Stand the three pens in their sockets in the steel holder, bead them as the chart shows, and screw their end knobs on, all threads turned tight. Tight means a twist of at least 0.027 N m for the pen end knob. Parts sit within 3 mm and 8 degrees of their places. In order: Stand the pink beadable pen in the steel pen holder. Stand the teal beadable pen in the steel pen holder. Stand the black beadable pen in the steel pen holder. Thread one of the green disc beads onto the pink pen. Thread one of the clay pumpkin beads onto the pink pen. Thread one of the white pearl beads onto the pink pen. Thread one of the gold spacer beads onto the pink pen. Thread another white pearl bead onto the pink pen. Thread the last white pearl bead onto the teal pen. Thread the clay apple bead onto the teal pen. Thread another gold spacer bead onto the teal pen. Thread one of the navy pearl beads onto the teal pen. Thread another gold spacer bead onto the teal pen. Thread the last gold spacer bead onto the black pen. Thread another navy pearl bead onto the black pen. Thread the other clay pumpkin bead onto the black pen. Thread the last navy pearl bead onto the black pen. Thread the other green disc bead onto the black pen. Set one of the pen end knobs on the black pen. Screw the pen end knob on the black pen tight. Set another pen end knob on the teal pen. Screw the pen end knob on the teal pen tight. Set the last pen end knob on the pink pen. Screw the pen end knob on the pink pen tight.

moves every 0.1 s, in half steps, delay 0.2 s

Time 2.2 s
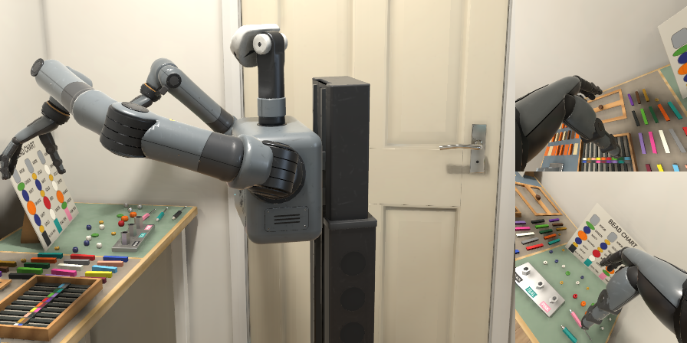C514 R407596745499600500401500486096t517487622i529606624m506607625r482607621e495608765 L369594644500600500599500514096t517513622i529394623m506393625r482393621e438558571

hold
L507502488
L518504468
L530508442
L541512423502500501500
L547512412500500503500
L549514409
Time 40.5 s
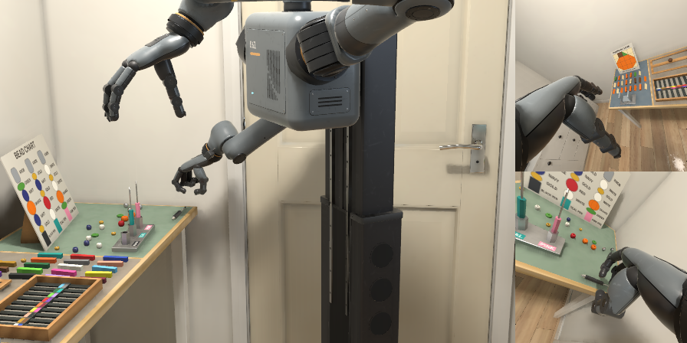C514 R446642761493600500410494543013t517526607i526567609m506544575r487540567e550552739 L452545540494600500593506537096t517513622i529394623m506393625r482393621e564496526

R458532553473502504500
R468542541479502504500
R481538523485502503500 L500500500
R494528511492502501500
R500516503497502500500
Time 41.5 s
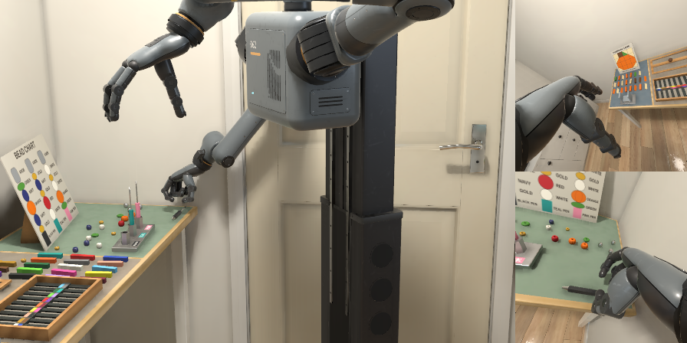C514 R435653776488595472411502545013t517526607i526567609m506544575r487540567e524546757 L452545540494600500593506537096t517513622i529394623m506393625r482393621e564496526

hold
R501498498 L501500498
hold
hold
R498502499
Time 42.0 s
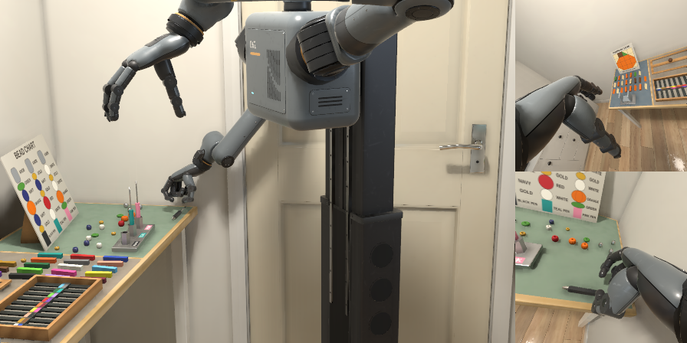C514 R435653776488595472411502545013t517526607i526567609m506544575r487540567e524546757 L452545540494600500593506537096t517513622i529394623m506393625r482393621e564496526

R497514488
R496528479
R498532480
R497530485
R499526492
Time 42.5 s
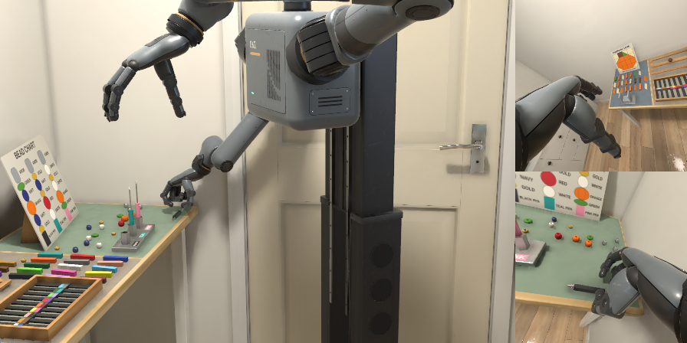C514 R434657773488595472411502545013t517526607i526567609m506544575r487540567e524550756 L452545540494600500593506537096t517513622i529394623m506393625r482393621e564496526

R501518496
R501512498
R500506500
hold
Rt500502500i500497500
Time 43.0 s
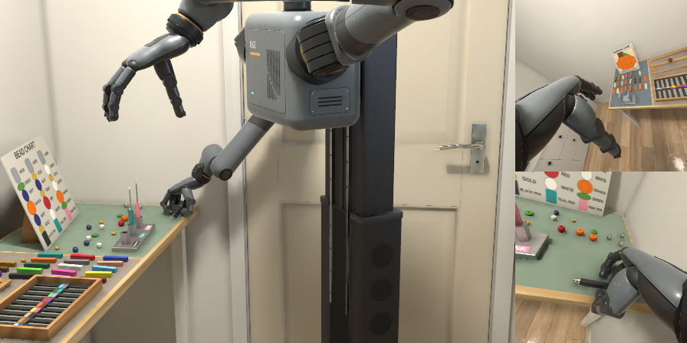C514 R434663771488595472411502545013t517526607i526567609m506544575r487540567e523556754 L452545540494600500593506537096t517513622i529394623m506393625r482393621e564496526

Rt500505500i500495500
hold
Ri500495500
R500500500i500495500
Rt500501500i500495500
Rt500502500i500495500
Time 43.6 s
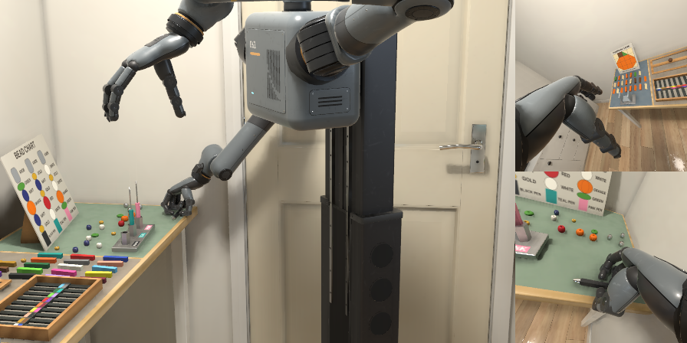C514 R434663771488595472411502545006t517530607i525562609m506544575r487540567e523556754 L452545540494600500593506537096t517513622i529394623m506393625r482393621e564496526

Rt500503500i500495500
Rt500500499i500499499
Rt500502499i500498498m500500499r500500498
Rm500500497r500500497
Rt501504499i500496499
Ri500496499m500500497r500500497
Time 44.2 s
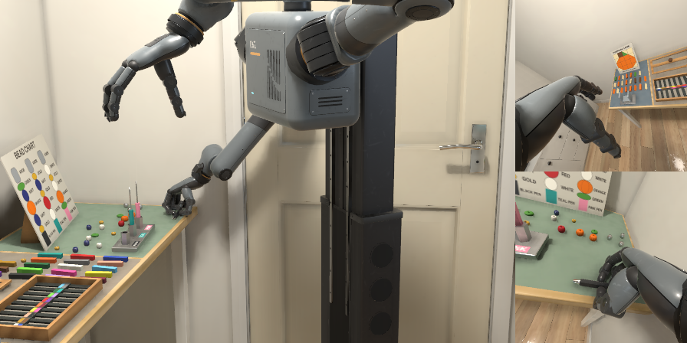C514 R434662771488595472411502545002t517531607i525557609m506544575r487540566e523556754 L452545540494600500593506537096t517513622i529394623m506393625r482393621e564496526

Rt501504499m500500497r500500497
Rm500500497
R500500500m500500497r500501498
R500488500
R500472497503500500500
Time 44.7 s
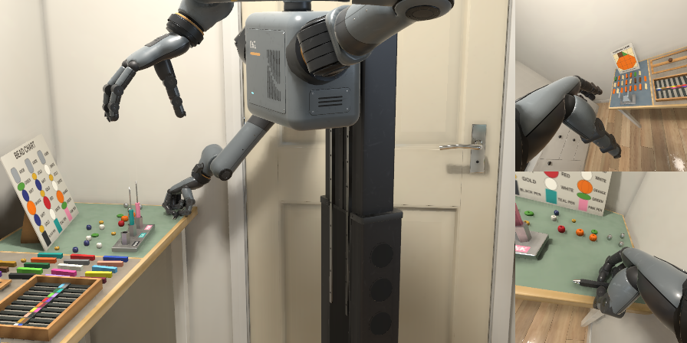C514 R434662771488595472411502545001t517532607i525556609m506544570r487541562e523556754 L452545540494600500593506537096t517513622i529394623m506393625r482393621e564496526

R506458487512498497500t501505498i500496498
R511450473524498496500m500500499r500500498e560500473
R514446463535498495500m500500498e570518454
R513444454543498494500r500501498e569530440
R511448450547496492500i500495497m500501498r500501498e557536435 L501500498
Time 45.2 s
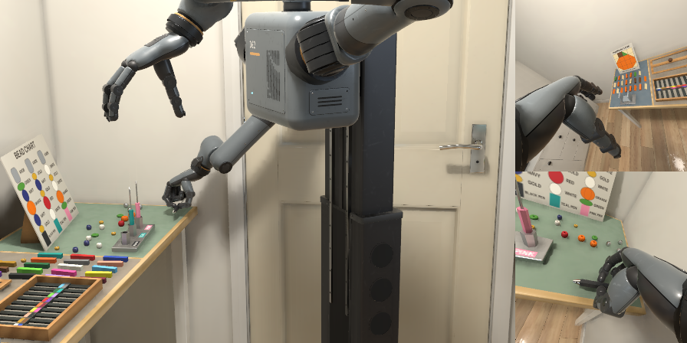C514 R435654768490598481410499544001t517533607i525555609m506544568r487542560e531554751 L452545540494600500593506537096t517513622i529394623m506393625r482393621e564496526

R508454448547496492500t501506498i500494497m500501498e541538438
R505458448547498492500e528536443
R505462448547498492500t501507498m500500498r500500499e517534450
R504466447549496493500e506534457
R502470446548496495500e499534463
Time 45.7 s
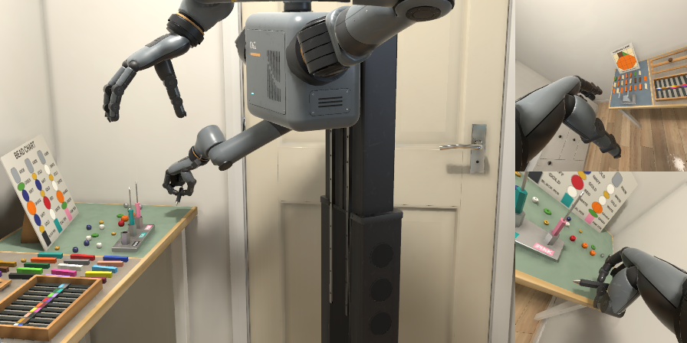C514 R439640756497597524409487539001t517533607i525555609m506545565r486542557e545563735 L452545540494600500593506537096t517513622i529394623m506393625r482393621e564496526

R499472440548496495500e491534470
R497474439547496492500e482536475
R493476438549498493500e473540476
R491480437548498495500e465544477
R487482433548496495500
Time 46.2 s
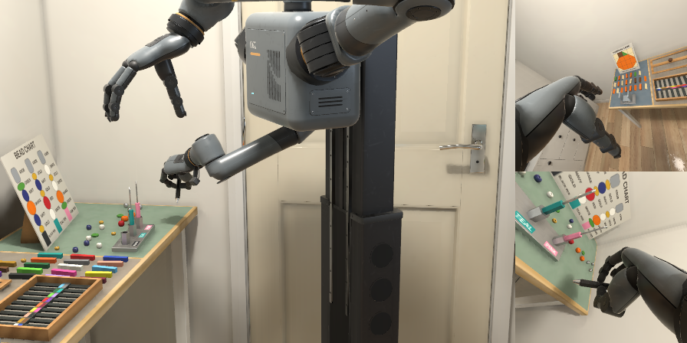C514 R439630743501576565407477528000t517533608i525555609m506545563r486542557e545572725 L453545540494600500593506537096t517513622i529394623m506393625r482393621e564496526

R480484428548496495500
R473488422545498495500
R464494417539498496500e424552470
R451504417522498497500e415546476
R439514423e415542466
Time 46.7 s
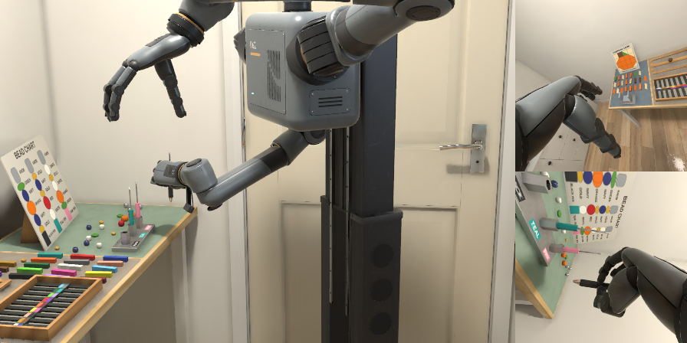C514 R435624724501539592405471514000t517533608i525555609m506545563r486542557e532585717 L453545540494600500593506537096t517513622i529394623m506393625r482393621e565496526

R430526434e407536467
R424532442e405530465
R428534456e420520459
R439532467498500499500 L499500502
R457524481
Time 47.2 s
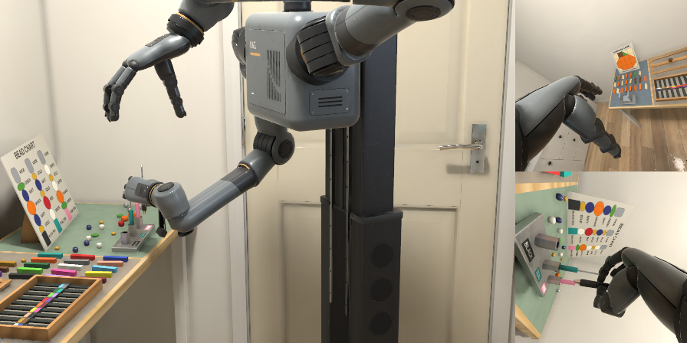C514 R417628704501529596405471510000t517533608i525555609m506545563r486542557e507596709 L452545540494600500593506537096t517513622i529394623m506393625r482393621e565496527

R472516488
R485508496t501505497
Ri500495497
Rt501503498i500497498m500500501
R500500500m500500502r500500502
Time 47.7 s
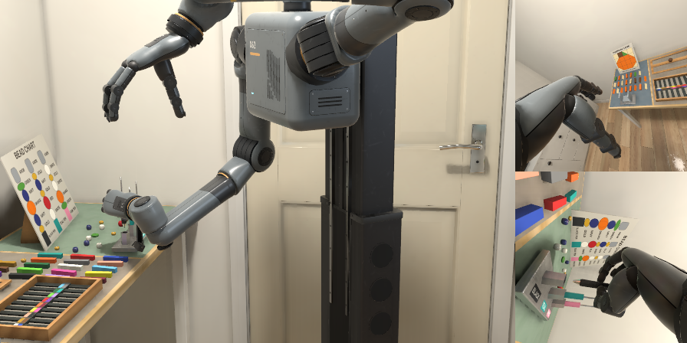C514 R406634699501529596405471510000t517533608i525555609m506545563r486542557e496598701 L452545540494600500593506537096t517513622i529394623m506393625r482393621e564496526

Rt501503499m500499503r500499502 L501500498
R501504498502500501500r500499503
R503508500504500501500
R502512501504500501500
R500514500
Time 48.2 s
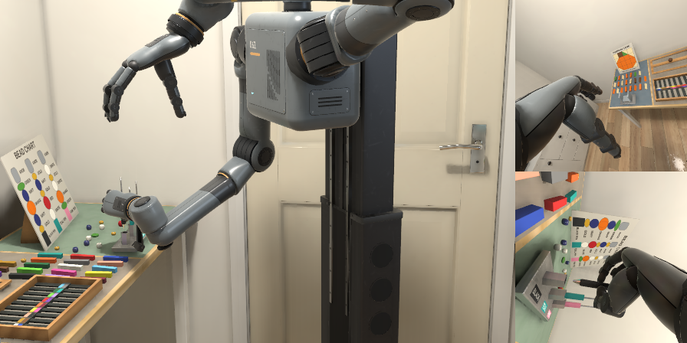C514 R406635699501529596405471510000t517533608i525555609m506544566r487542559e496598701 L452545540494600500593506537096t517513622i529394623m506393625r482393621e565496526

R500516500
R500516500
R500518500
R500518500
R500518500
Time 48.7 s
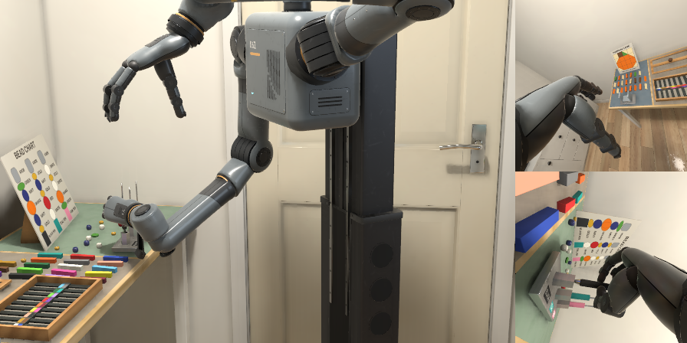C514 R406638699501527596405470509000t517533608i525555609m506544566r487541560e495598700 L452545540494600500593506537096t517513622i529394623m506393625r482393621e565496526

R500518500
R500516500497500500500
R500514500
R500512500496500499500
R500510500494500501500
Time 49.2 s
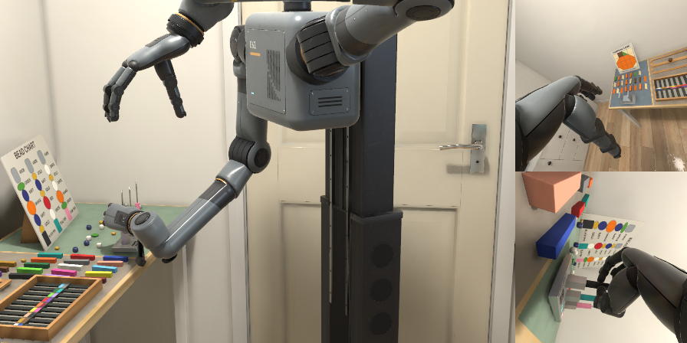C514 R406643699501527596405470509000t517533608i525555609m506544566r487541560e494598699 L452545540494600500593506537096t517513622i529394623m506393625r482393621e565496527

hold
hold
hold
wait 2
R499500502
hold
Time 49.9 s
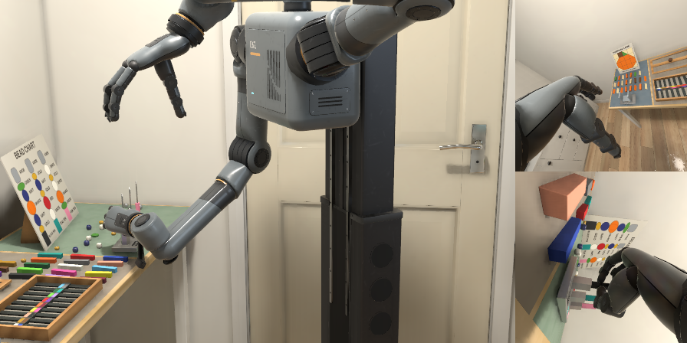C514 R406646699501531595405470510000t517533608i525555609m506544566r487541560e494598699 L452545540494600500593506537096t517513622i529394623m506393625r482393621e565496526

hold
Rt501502499i500498499m500500501
Rt500501500i500499500
Rt500499500i500501500m500500499
R500500503t500498500i500502500m500500499 L499500502
Rt500498500i500503500
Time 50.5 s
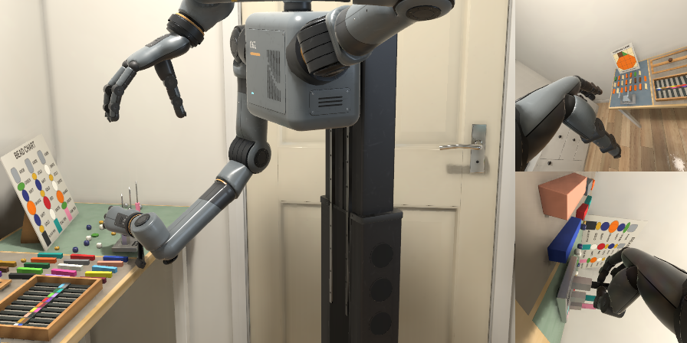C514 R406646699501531595405470510001t517533608i525555609m506544567r487541560e494598699 L452545540494600500593506537096t517513622i529394623m506393625r482393621e565496527

Rt500497500i500503500
Rt500494500i501507500m500500502r500500501
Rt500493500i501509500m500500505r500499504
Rt501496500m500500506r500499505
Rt501500500m500500506r500499505
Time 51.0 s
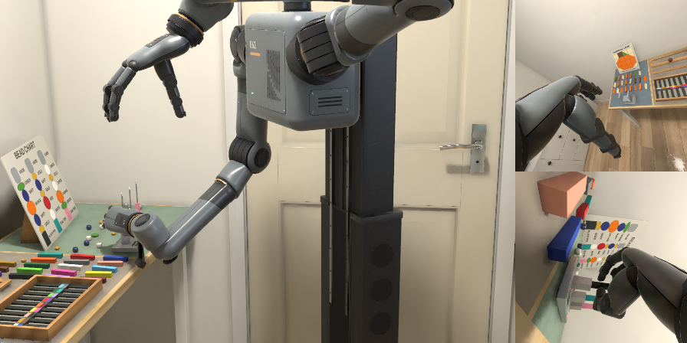C514 R406646700501531595405470510006t517529608i525560609m506544566r487541560e494598699 L452545540494600500593506537096t517513622i529394623m506393625r482393621e564496526

R499500494t500501500i500501500m500500504
R497492475r500500502
R489482456497498500500t499497500i500503500
R459472468490494500500t500497500m500500501e477500497
R431466491482490501500e468496515
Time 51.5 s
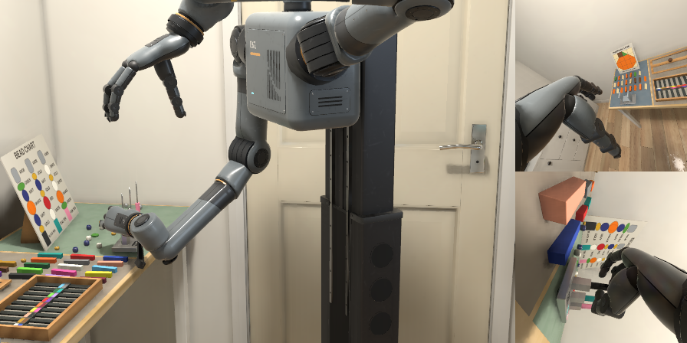C514 R406645697501531595405470510013t517526608i526567609m506544574r487540566e493598697 L452545540494600500593506537096t517513622i529394623m506393625r482393621e564496526

R418466519477488500500
R422472540476486499500
R431476555474486500500
R439480561474484500500
R443482565473484499500
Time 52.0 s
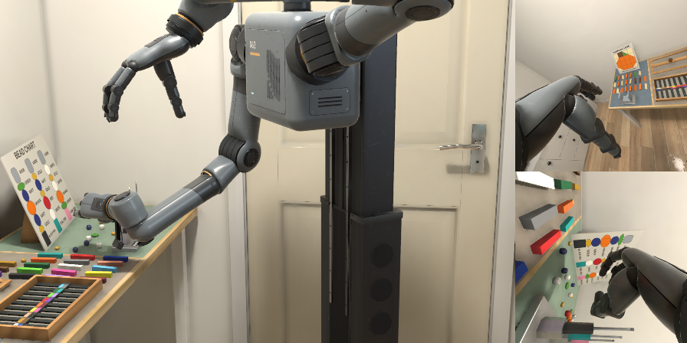C514 R388637697493546589404472506017t517523608i526570609m506544575r487540567e487597701 L452545540494600500593506537096t517513622i529394623m506393625r482393621e564496526

R449486567473484499500
R455490566474484497500
R461492569473484496500
R465494569473484496500
R471496572474484494500
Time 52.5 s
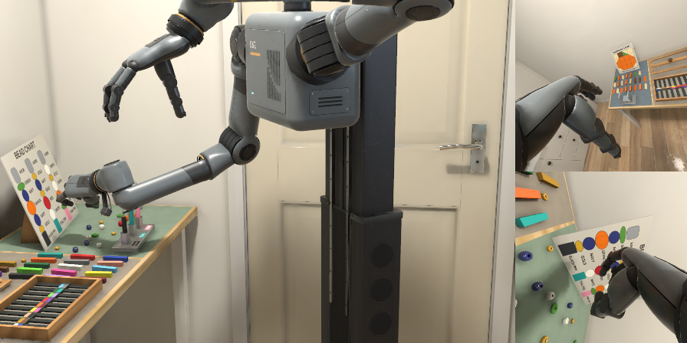C514 R373634714483567573403475499017t517523608i526570609m506544575r487540567e486594714 L452545540494600500593506537096t517513622i529394623m506393625r482393621e564496526

R476498573474484494500e498474554
R480500571475484493500e495468560
R486504573475486493500e495462560
R490506574475486493500
R497510574476486491500
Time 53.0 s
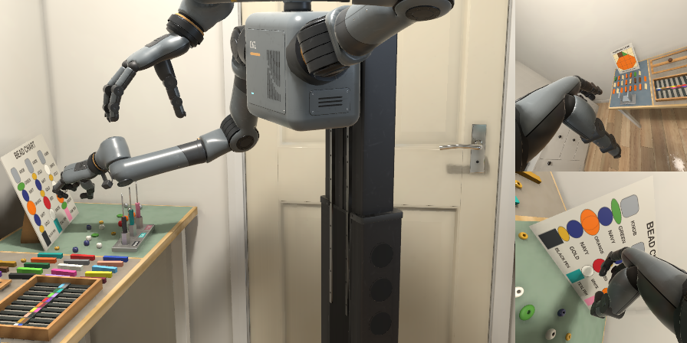C514 R365634733478583551402480490017t517523608i526570609m506544575r487540567e486587728 L452545540494600500593506537096t517513622i529394623m506393625r482393621e564496526

R503512574475484490500
R511518573476484489500
R518520571476486489500
R522520559479490491500
R525518546483492492500
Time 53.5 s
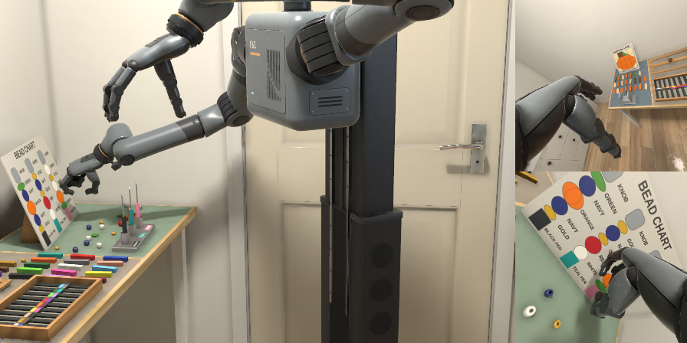C514 R364637753480594527403485480017t517523608i526570609m506544575r487540567e483571746 L452545540494600500593506537096t517513622i529394623m506393625r482393621e564496526

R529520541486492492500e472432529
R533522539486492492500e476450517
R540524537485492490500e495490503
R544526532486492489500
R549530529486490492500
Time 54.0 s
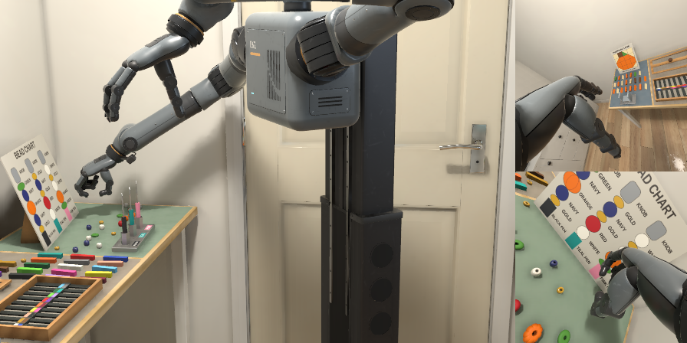C514 R372643766486598511404489473017t517523608i526570609m506544575r487540567e477553756 L452545540494600500593506537096t517513622i529394623m506393625r482393621e564496526

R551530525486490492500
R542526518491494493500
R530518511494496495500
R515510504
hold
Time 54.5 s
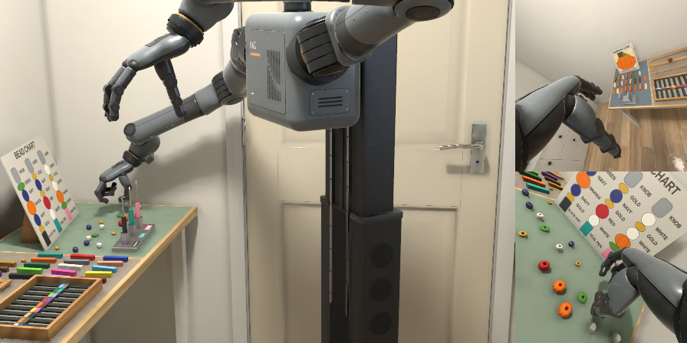C514 R385651774493600499406493468017t517523608i526570609m506544575r487540567e480560753 L452545540494600500593506537096t517513622i529394623m506393625r482393621e564496526

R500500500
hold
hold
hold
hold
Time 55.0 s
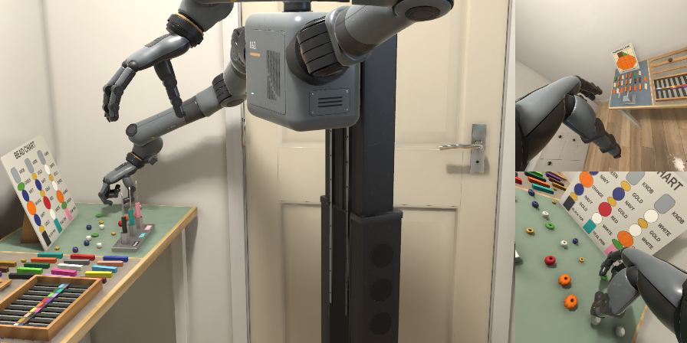C514 R387652774494600497406494467017t517523608i526570609m506544575r487540567e480561753 L452545540494600500593506537096t517513622i529394623m506393625r482393621e564496526

R489492501500512500500
R478484503500524500500
R471482505500536500500
R468486505501542498500 L501500498
R471492505500542500500e481468508
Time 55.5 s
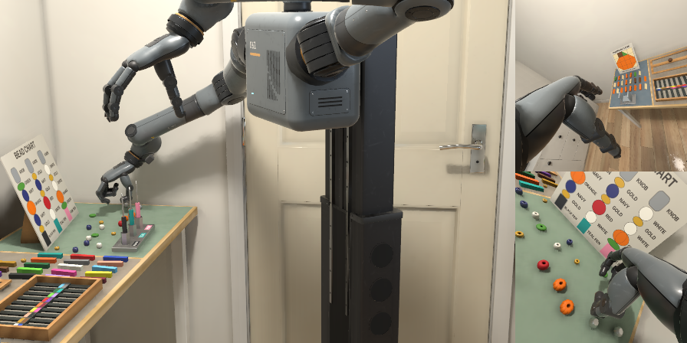C514 R384651775494600498403494475017t517523608i526570609m506544575r487540567e480559754 L452545540494600500593506537096t517513622i529394623m506393625r482393621e564496526

R470494502499538502500e494500498
R472498500499538502500e508540483 L499500502
R470504502502542501500e511568467
R469508506502546501500
R466512504502544501500 L501500498
